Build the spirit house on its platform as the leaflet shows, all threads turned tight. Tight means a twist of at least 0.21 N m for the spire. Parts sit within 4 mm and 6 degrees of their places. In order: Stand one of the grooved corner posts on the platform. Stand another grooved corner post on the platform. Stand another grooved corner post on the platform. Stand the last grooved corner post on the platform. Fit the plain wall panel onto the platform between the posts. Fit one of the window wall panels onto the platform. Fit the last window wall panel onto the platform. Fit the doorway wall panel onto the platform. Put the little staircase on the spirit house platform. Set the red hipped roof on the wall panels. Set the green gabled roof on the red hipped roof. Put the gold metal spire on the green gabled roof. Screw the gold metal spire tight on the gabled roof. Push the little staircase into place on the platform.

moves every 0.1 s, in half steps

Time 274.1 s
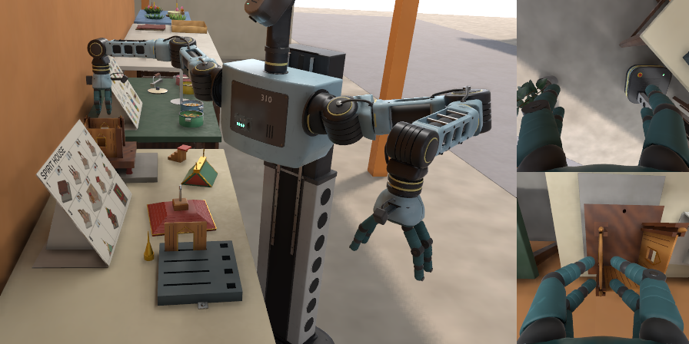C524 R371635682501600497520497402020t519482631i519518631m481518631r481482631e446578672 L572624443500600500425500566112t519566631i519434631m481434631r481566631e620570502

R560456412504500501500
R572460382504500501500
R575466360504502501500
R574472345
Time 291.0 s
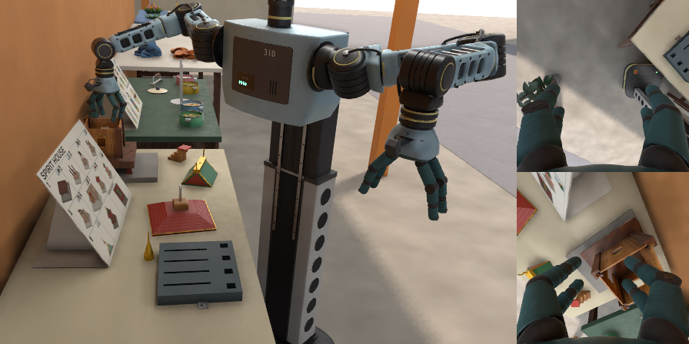C524 R383631649500600500408500540057t519464631i519537631m481537631r481463631e451551674 L572593443500600500425500566112t519566631i519434631m481434631r481566631e620541502

Re484456496 L502448500e500446500
Re484454496 L502446500e500446500
R502498500e483454496 L502446500e500446500
Re483454494 L500448500e500444500
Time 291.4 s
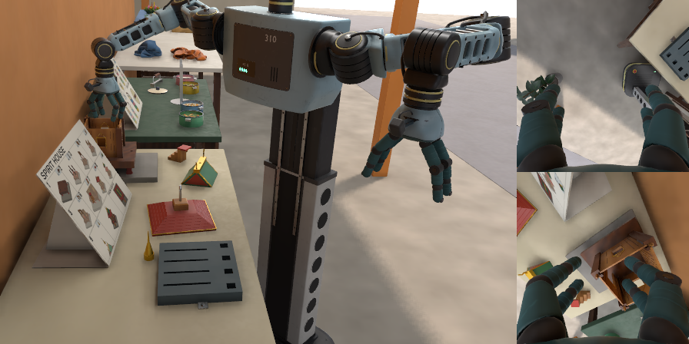C524 R383631649500600500408500540057t519464631i519537631m481537631r481463631e449544673 L572584443500600500425500566112t519566631i519434631m481434631r481566631e620532502

Re481456493 L500450500e500446500
Re481458493 L500454500e500446500
R500498500e481460493 L502458500e500450500
Re483464494 L502464500e500456500
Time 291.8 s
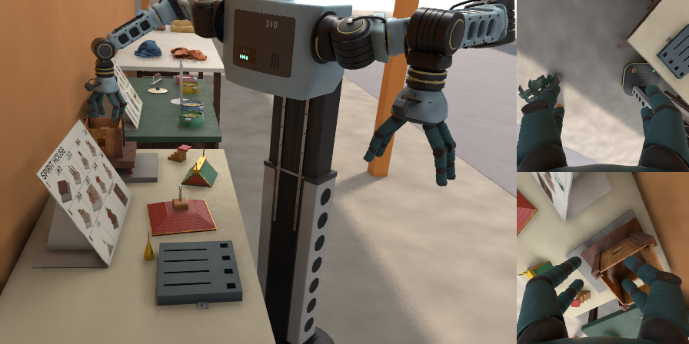C524 R383631649500600500408500540057t519464631i519537631m481537631r481463631e446538672 L572577443500600500425500566112t519566631i519434631m481434631r481566631e620524502

Re485472494 L502468500e500464500
Re489478495 L500472500e500472500
R500496500 L500478500e500478500
L500484500e500484500
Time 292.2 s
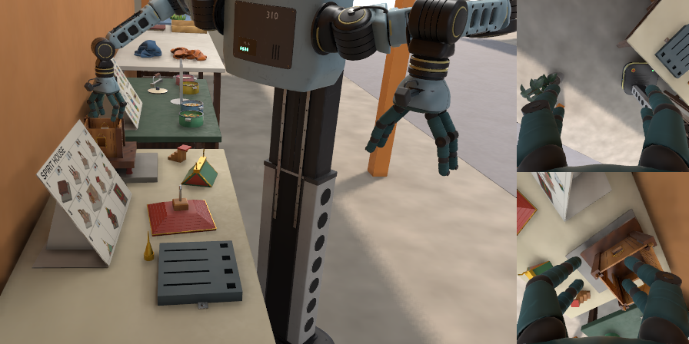C524 R383630649500600500408500540057t519464631i519537631m481537631r481463631e443534671 L572573443500600500425500566112t519566631i519434631m481434631r481566631e620519502

hold
R502498500
hold
L502498500
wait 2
B500500499
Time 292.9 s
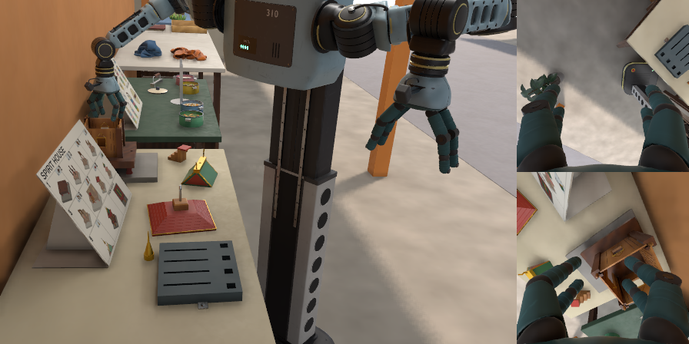C524 R383630649500600500408500540057t519464631i519537631m481537631r481463631e443533671 L572572443500600500425500566112t519566631i519434631m481434631r481566631e620518502

B500500493
B500500482
B500500468
B500500455
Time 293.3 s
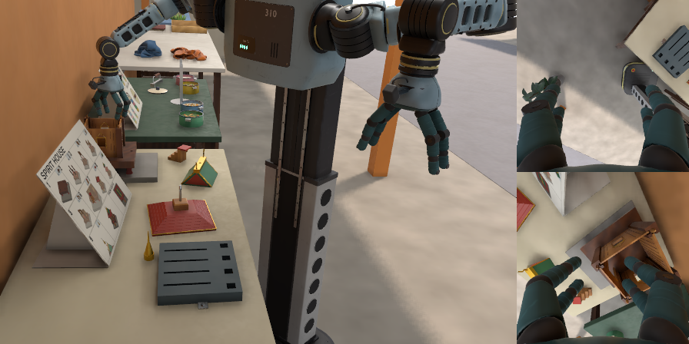C524 R387630656500600501410500544057t519464631i519537631m481537631r481463631e447533675 L566572441500600500428500570112t519566631i519434631m481434631r481566631e616518498

B501500444
B501501436
B501501428
B500500423
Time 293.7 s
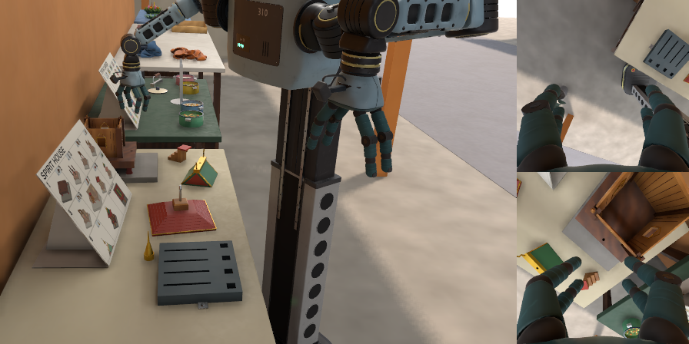C524 R402630679500600500420500559057t519464631i519537631m481537631r481463631e465533687 L540572436500600500442500581112t519566631i519434631m481434631r481566631e600518483

B501500419
B501500419
B501500420
B500500424
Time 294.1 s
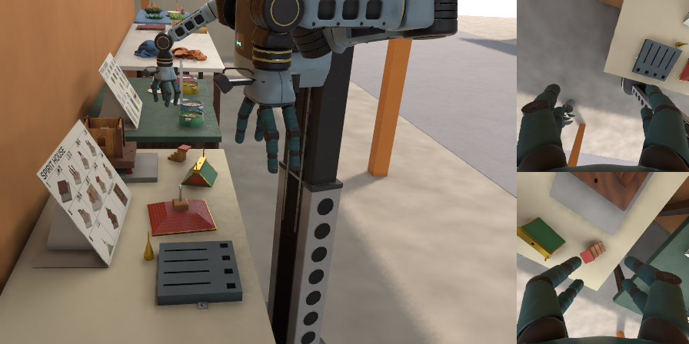C524 R427630705500600500435500576057t519464631i519537631m481537631r481463631e490533699 L506572437500600500462500592112t519566631i519434631m481434631r481566631e575518469

B500501429
B500501437
B501500447
B501500458
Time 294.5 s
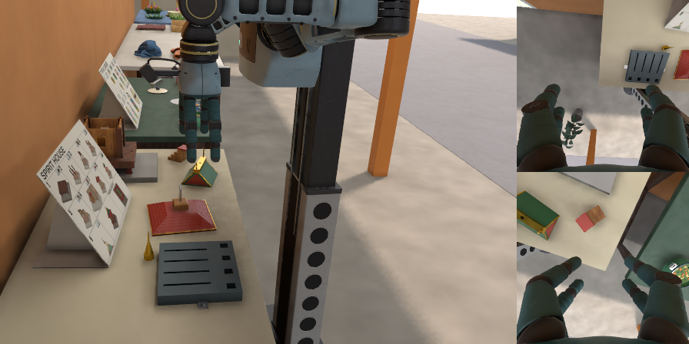C524 R451630721500600500450500587057t519464631i519537631m481537631r481463631e512533703 L479572443500600500479500598112t519566631i519434631m481434631r481566631e553518462

B500500470
B500500484
hold
hold
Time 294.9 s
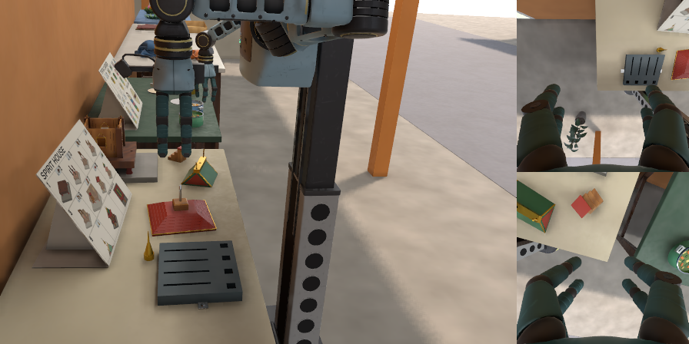C524 R459630726500600500455500590057t519464631i519537631m481537631r481463631e519533704 L471572446500600500485500599112t519566631i519434631m481434631r481566631e546518461

hold
hold
hold
R492512493500504500500
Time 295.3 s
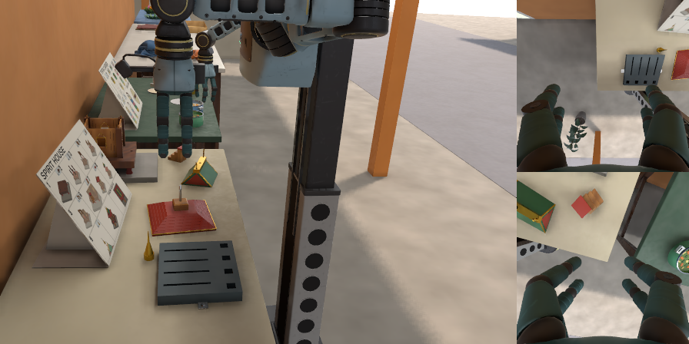C524 R459630725500600500455500589057t519464631i519537631m481537631r481463631e519533704 L471572446500600500485500599112t519566631i519434631m481434631r481566631e546518461

R479528484498512501500
R460552469498528501500
R443570457500544500500
R429586446500564500500
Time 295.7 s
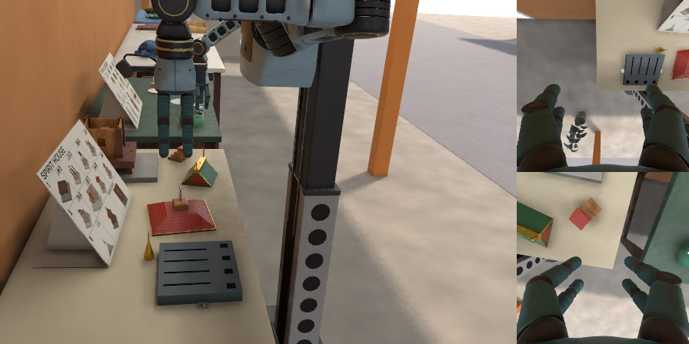C524 R453638720500600500470501595057t519464631i519537631m481537631r481463631e512535706 L472572446500600500485500599112t519566631i519434631m481434631r481566631e546518461

R422596441502576499500
R420604437503586501500
R421608434503588501500
R431608438501580502500
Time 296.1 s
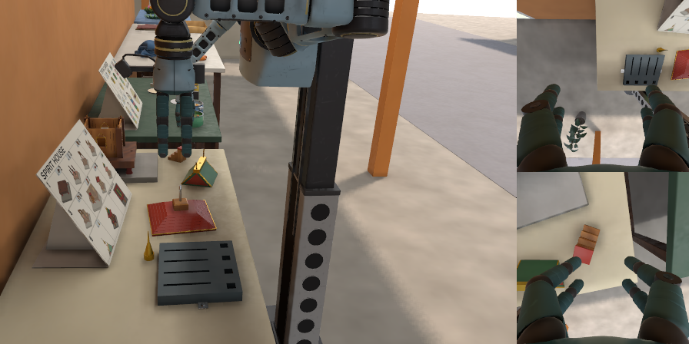C524 R440655711501600500515500599057t519464631i519537631m481537631r481463631e490540706 L471572446500600500485500599112t519566631i519434631m481434631r481566631e546518461

R441600444501568502500e387556462
R460584460501548502500e418558465
R475568472501530502500e450552471
R490544485e473536482
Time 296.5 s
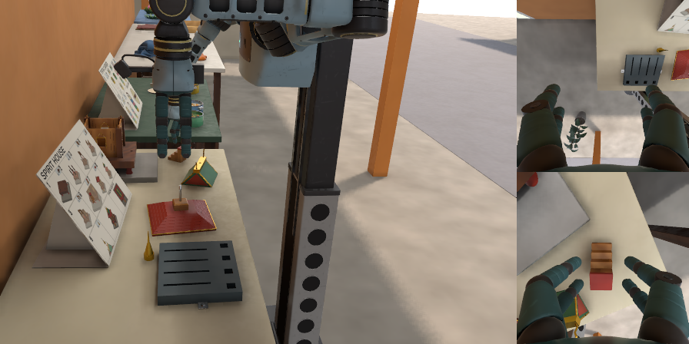C524 R433668704501600500540500591057t519464631i519537631m481537631r481463631e474548700 L471572446500600500485500599112t519566631i519434631m481434631r481566631e546518461

R497522495501506502500e488514490
hold
hold
hold
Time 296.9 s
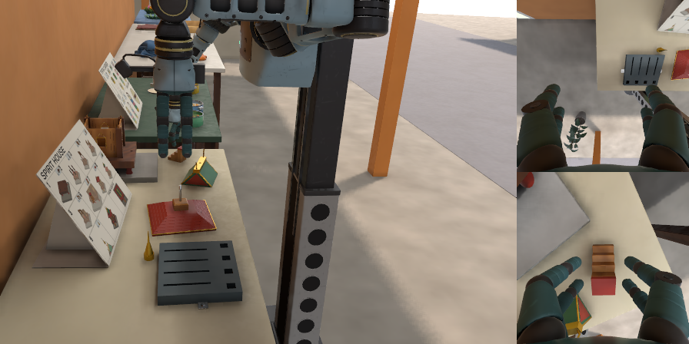C524 R432670704500600500542500591057t519464631i519537631m481537631r481463631e473550699 L471572446500600500485500599112t519566631i519434631m481434631r481566631e546518461

hold
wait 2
R505498502
hold
hold
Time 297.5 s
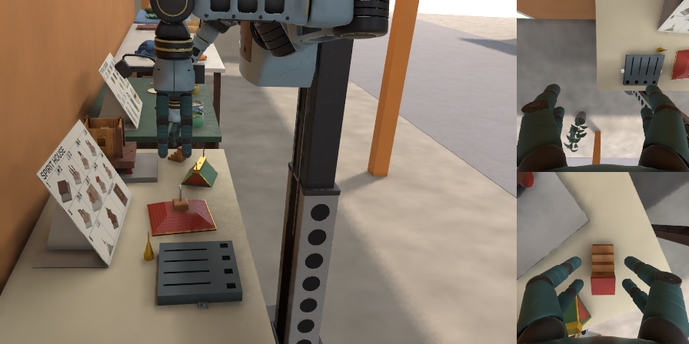C524 R433670704500600500542500591057t519464631i519537631m481537631r481463631e473550699 L471572446500600500485500599112t519566631i519434631m481434631r481566631e546518461

hold
R502520499
R502540499
R502566499
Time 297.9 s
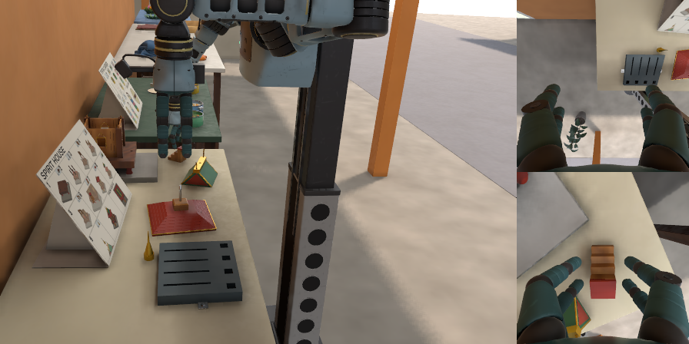C524 R433674704500600500542500591057t519464631i519537631m481537631r481463631e472552698 L471572446500600500485500599112t519566631i519434631m481434631r481566631e546518461

R500580500
R500582500
R502570499t500505500i500495500m500495500r500505500
R502546499
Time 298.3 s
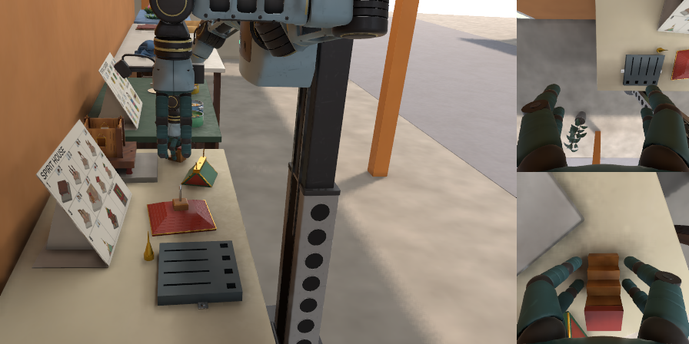C524 R433686704501600500542500591054t519466631i519535631m481535631r481465631e468563691 L471572446500600500485500599112t519566631i519434631m481434631r481566631e546518461

R503524501501498502500t500505500i500495500m500495500r500505500
Rt500505500i500495500m500495500r500505500
Rt500505500i500495500m500495500r500505500
Ri500495500m500495500r500505500
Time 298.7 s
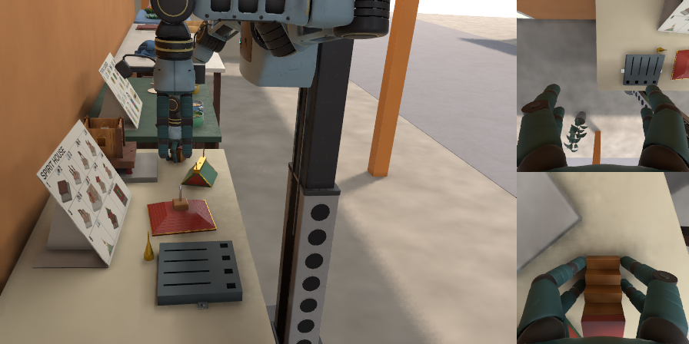C524 R433688704500600500541500591043t519471631i519531631m481530631r481469631e468566689 L471572446500600500485500599112t519566631i519434631m481434631r481566631e546518461

Rt500504500i500495500m500495500r500505500
Rt500499500i500495500m500501500r500505500
Rt500499500i500501500m500501500r500505500
Rt500507499i500490498m500490498r500510498
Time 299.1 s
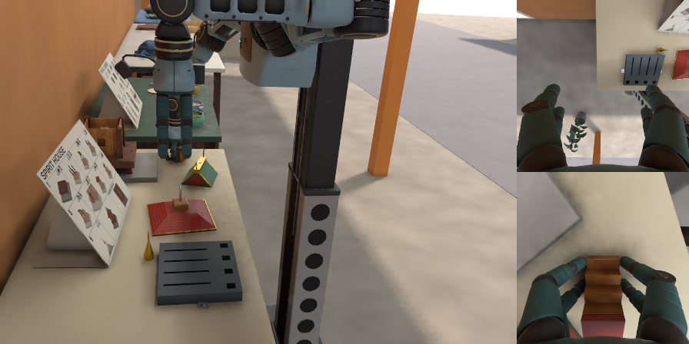C524 R433688704500600500541500591043t519471631i519530631m481530631r481471631e468566689 L471572446500600500485500599112t519566631i519434631m481434631r481566631e546518461

Rt500521493i500470489m500469489r500530489
Rt500532487i500454477m500454476r500545476
R503498501t500533484i500451472m500452471r500548471
R502482499t500532485m500452471r500547472
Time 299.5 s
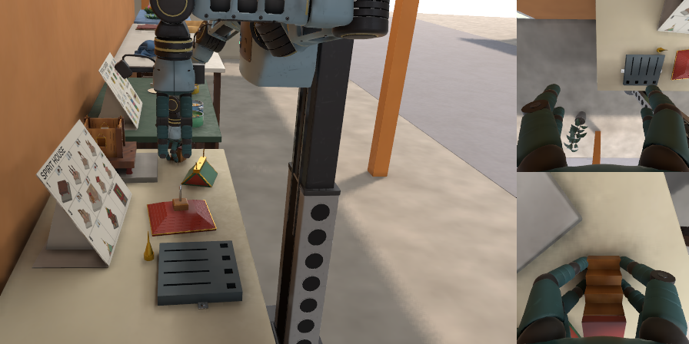C524 R433688704500600500541500591037t519475630i519528631m481527631r481474631e468566689 L471572446500600500485500599112t519566631i519434631m481434631r481566631e546518461

R499466498500496500500
R497458495500480500500
R494460492500458500500
R489466483498436501500
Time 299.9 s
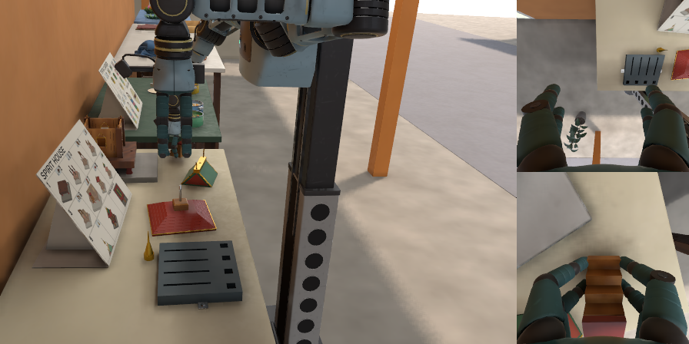C524 R432682703500600500529500596037t519475630i519528631m481527631r481474631e468561693 L471572446500600500485500599112t519566631i519434631m481434631r481566631e546518461

R486472480498422501500
R484476477500412500500e496482504
R483478475500408500500e492484502
R485480474500408500500
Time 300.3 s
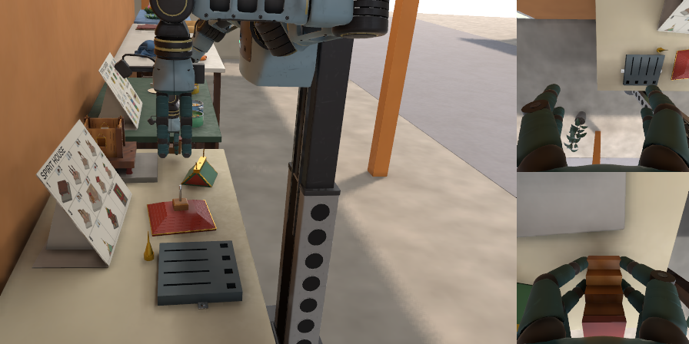C524 R429678699500600500482500598037t519475630i519528631m481527631r481474631e468558694 L471572446500600500485500599112t519566631i519434631m481434631r481566631e546518461

R488482475499408498500
R489484474497408499500
R490486476498408501500
R490488476498408501500
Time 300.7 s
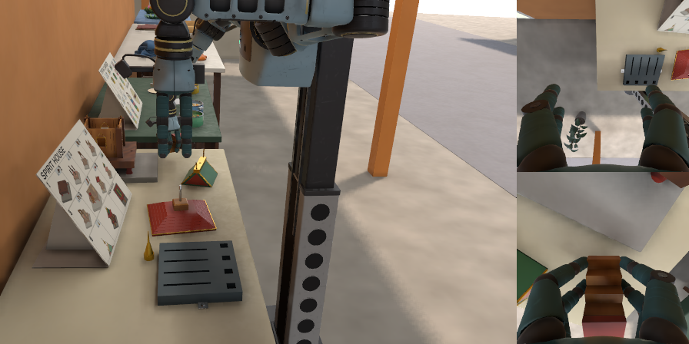C524 R427676695500600500437500577037t519475630i519528631m481527631r481474631e468556694 L471572446500600500485500599112t519566631i519434631m481434631r481566631e546517461

R490490476500408500500
R488490475500408500500
R489492474500408500500e489496496
R488492477500408500500
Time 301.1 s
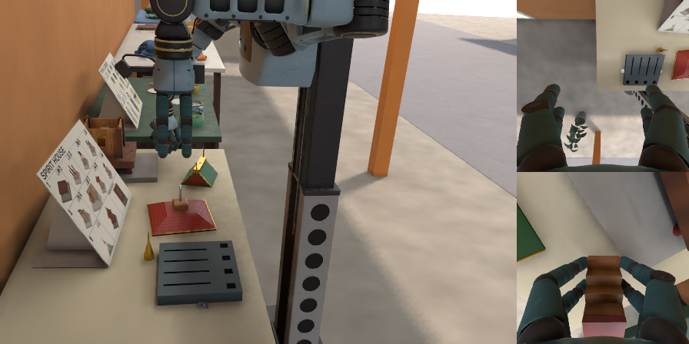C524 R425675692500600500407500537037t519475630i519528631m481527631r481474631e467556694 L471572446500600500485500599112t519566631i519434631m481434631r481566631e546517461

R487492478500408500500
R487494478500406500500
R485494478498406501500
R485496478498408501500
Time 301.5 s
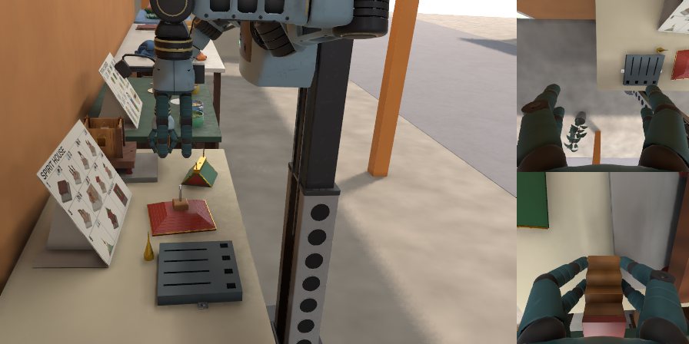C524 R423674688500600500401500486037t519475630i519528631m481527631r481474631e466556694 L471572446500600500485500599112t519566631i519434631m481434631r481566631e546518461

R482496478500408500500
R482496478500408500500e483502488
R482496478500406500500
R482496478500406500500
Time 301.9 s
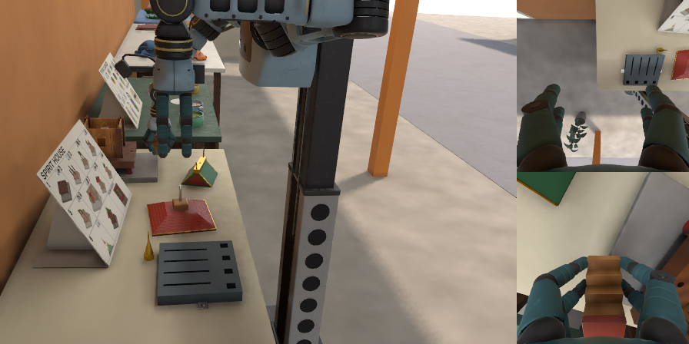C524 R420673684500600500420500440037t519475630i519528631m481527631r481474631e464556692 L471572446500600500485500599112t519566631i519434631m481434631r481566631e546518461

R482498478500406500500
R480498477500408500500
R480500477500408500500
R477502476500408500500
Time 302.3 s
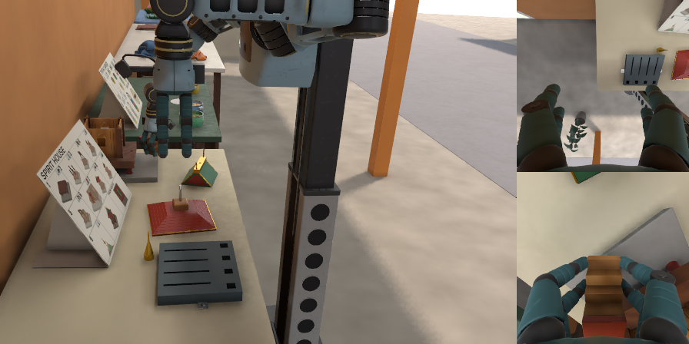C524 R416673681500600500460500408037t519475630i519528631m481527631r481474631e462557690 L471572446500600500485500599112t519566631i519434631m481434631r481566631e546518461

R476502474500410500500
R475504477499416503500e479510479
R478506478499426503500
R482512482501444502500
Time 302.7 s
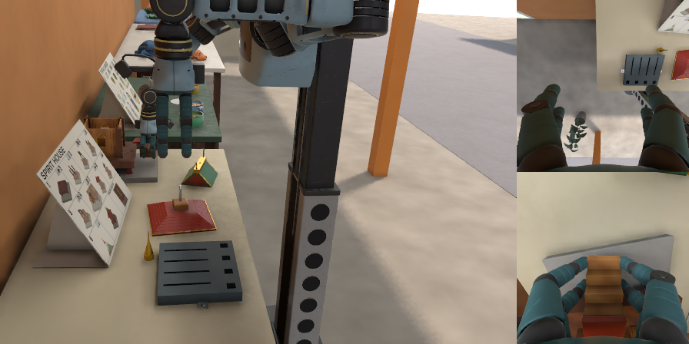C524 R412674677500600500504500400037t519475630i519528631m481527631r481474631e459559687 L471572446500600500485500599112t519566631i519434631m481434631r481566631e546517461

R486514485500460500500
R491512491
hold
hold
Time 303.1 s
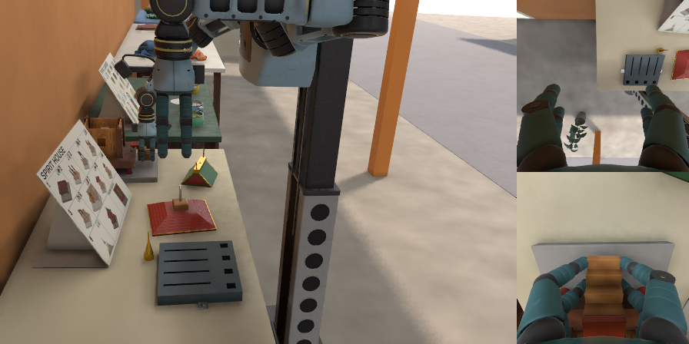C524 R411676675500600500517500401037t519475630i519528631m481527631r481474631e458561684 L471572446500600500485500599112t519566631i519434631m481434631r481566631e546517461

hold
hold
R494504501498496501500
R487512500
R487514500498496501500
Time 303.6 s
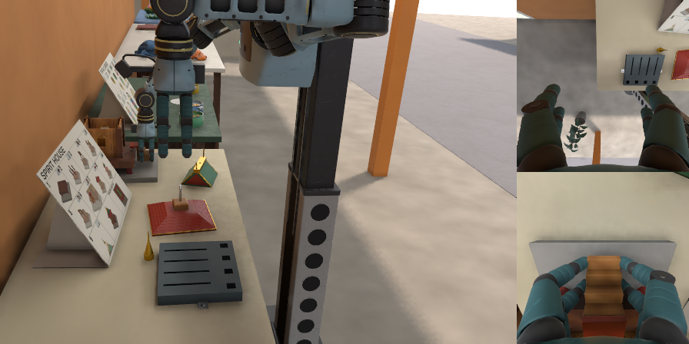C524 R409677675500600499519499402037t519475630i519528631m481527631r481474631e457562683 L471572446500600500485500599112t519566631i519434631m481434631r481566631e546517461

R491514500
R497512499
R500512500
R500512500
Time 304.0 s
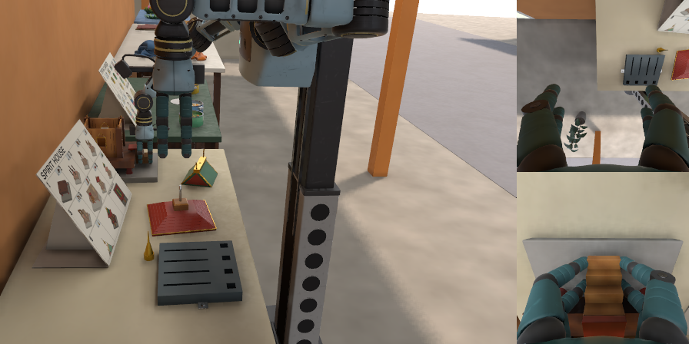C524 R408679675500600499519499402037t519475630i519528631m481527631r481474631e456565681 L471572446500600500485500599112t519566631i519434631m481434631r481566631e546517461

R502512499
R503512501
R503512501
R501512502
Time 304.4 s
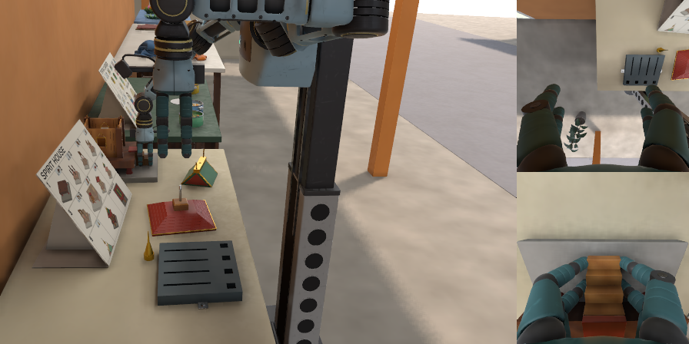C524 R408682675500600499519499402037t519475630i519528631m481527631r481474631e456566680 L471572446500600500485500599112t519566631i519434631m481434631r481566631e546517461

hold
R502506499t500531486i500452471m500452470
hold
hold
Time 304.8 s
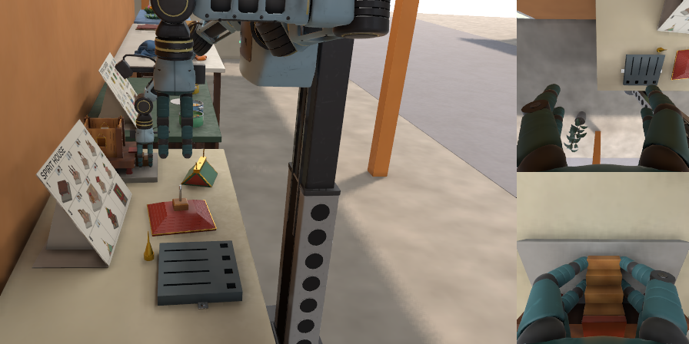C524 R408682675499600499519499402037t519475630i519528631m481527631r481474630e456567679 L471572446500600500485500599112t519566631i519434631m481434631r481566631e546517461

hold
Rt500516495i500472490m500472490r500526490
Rt499500500i500501500m500500501r500501500
Rt500498500i500502500m500502500r500498500
Rt500496500i500504500m500504500r500496500
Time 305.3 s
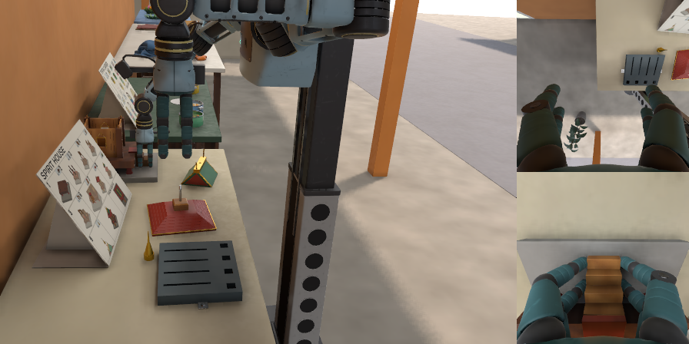C524 R408682675499600499519499402041t519473630i519530631m481529631r481473631e456567679 L471572445500600500485500599112t519566631i519434631m481434631r481566631e546517461

Rt500491500i500508500m500509500r500491500
Rt500489501i500509500m500509500r500489501
Rt500489501i500509500m500510500r500488501
Rt500492501i500503500r500489501
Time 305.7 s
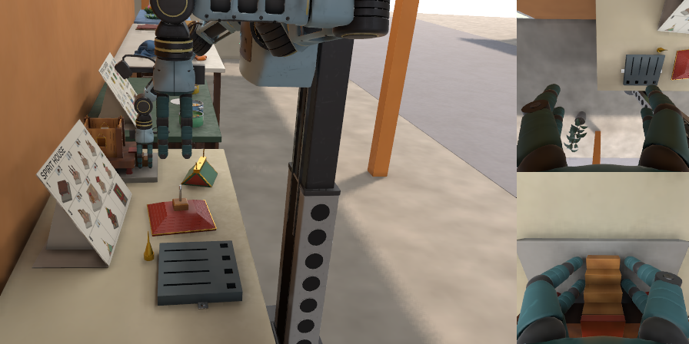C524 R408682675500600499519499402058t519464631i519538631m481537631r481466631e456567679 L471572445500600500485500599112t519566631i519434631m481434631r481566631e546517461

Rt500494500i500499500m500501500r500491500
R503504505t500496500m500498500r500492500
R503494505t500504500i500494500m500493500r500506500
R504476504500500500500t500513499i500484498m500483498r500519498
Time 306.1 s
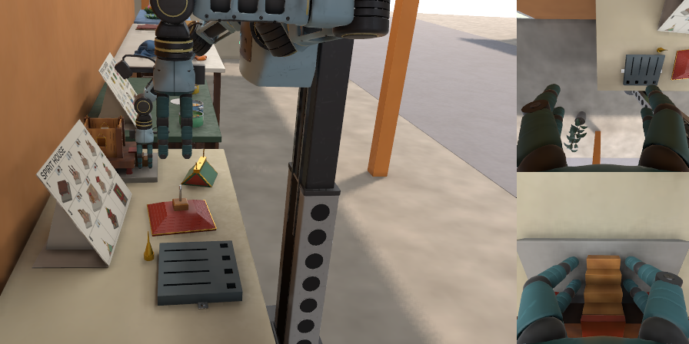C524 R408682675500600500519500402061t519460631i519537631m481538631r481460631e456567679 L471572445500600500485500599112t519566631i519434631m481434631r481566631e546517461

R504454503t500521497i500473495m500473495r500532494
R503432501t500499500i500504500m500504500r500498500
R503418501m500510501r500490501
R502410499t500488502i500518502m500511501r500488501e516436546
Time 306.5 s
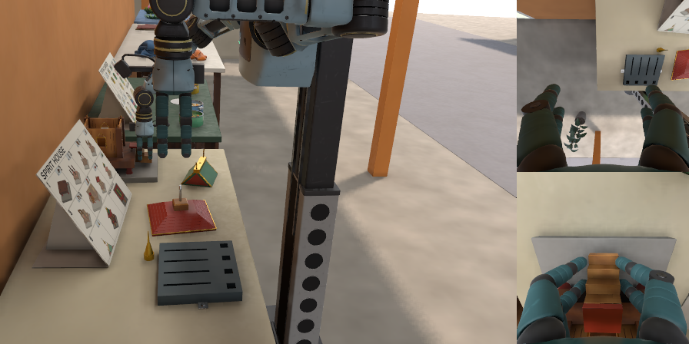C524 R408674675499600500519500402045t519468630i519529630m481532631r481469631e458560685 L471572446500600500485500599112t519566631i519434631m481434631r481566631e546517461

R504416498i500509501m500506501r500493501e515442539
R504428496i500503500m500502500r500498500
R513444480
R523462457501498497500m500499500
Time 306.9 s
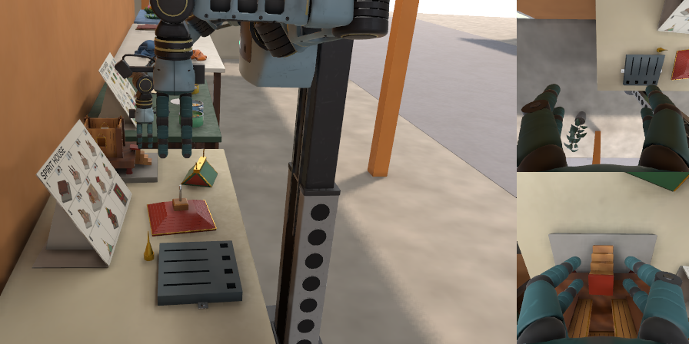C524 R409662674499600500519500402058t519463631i519537631m481538631r481462631e460552691 L471572446500600500485500599112t519566631i519434631m481434631r481566631e546518461

R538474428
R552484398500496500500
R566486376
R576486360500496500500
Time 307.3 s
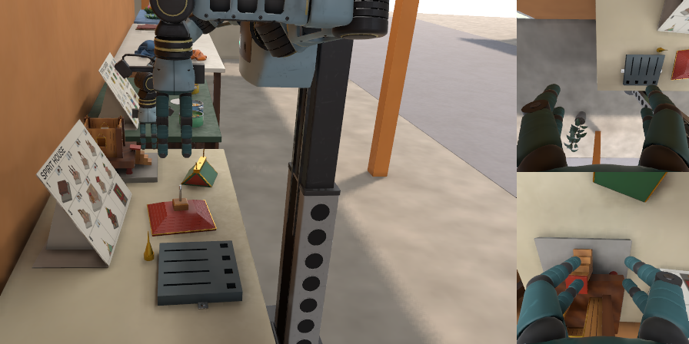C524 R416658661499600500521501402058t519463631i519537631m481537631r481463631e461550692 L471572446500600500485500599112t519566631i519434631m481434631r481566631e546518461

R581484353e477506480
R582482350499496498500
R582480350497496499500
R582478350497494499500
